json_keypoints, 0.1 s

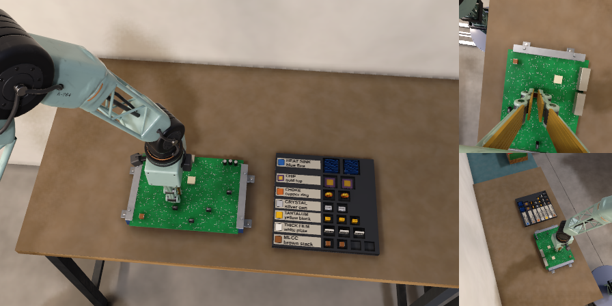R 515 -431 922, 0 0 -100, 100 -1 0, 11. Base. Camera -82 -637 2223, 49 4 -87, 7 -100 -1
{"arm": {"points": [515.3, -431.3, 1041.5, 499.7, -431.0, 921.6, 530.5, -431.3, 921.5]}, "base": [0.0, 0.0, 0.000]}

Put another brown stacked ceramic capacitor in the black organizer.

{"arm": {"points": [515.3, -431.3, 1058.0, 505.2, -431.1, 938.0, 525.3, -431.3, 938.0]}, "base": [-0.1, 0.0, 0.000]}
